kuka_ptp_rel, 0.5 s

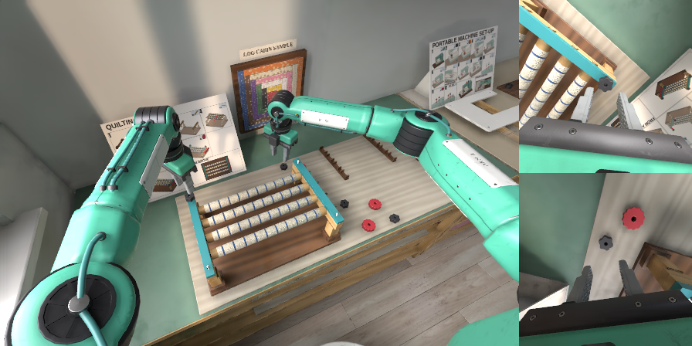R joints 84 40 -84 66 -95 89 -72, 737 -344 94, 1 1 -100, -99 -14 -1, 42. L joints 104 -1 -113 43 116 -86 139, 762 6 201, 0 0 -100, 99 16 0, 37. Torso joints 579. Base. Camera 296 112 709, 52 -42 -75, -67 -74 -5

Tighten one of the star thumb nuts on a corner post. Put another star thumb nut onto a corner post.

R: PTP_REL {A1 -1.73, A2 1.24, A3 -0.21, A4 -1.17, A5 -0.36, A6 -1.96, A7 -2.17}
L: PTP_REL {A1 -0.62, A2 -0.17, A3 0.05, A4 -0.29, A5 -0.27, A6 0.32, A7 0.59}
